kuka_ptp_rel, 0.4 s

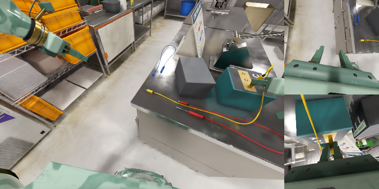R joints 79 90 -70 131 -150 58 -139, 525 -384 148, 81 2 -58, -2 100 0, 13. L joints 90 79 -60 119 -114 84 -14, 513 326 196, 52 -30 -80, -50 -87 0, 50. Torso joints 251. Base. Camera 177 13 428, 61 10 -79, 16 -99 0

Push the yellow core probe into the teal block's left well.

R: PTP_REL {A1 -0.16, A2 0.08, A3 -0.08, A4 0.27, A5 -1.07, A6 -0.72, A7 1.00}
R: GRIP(25.6)
L: PTP_REL {A1 -0.06, A2 0.05, A3 -0.02, A4 -0.01, A5 0.05, A6 -0.10, A7 -0.02}
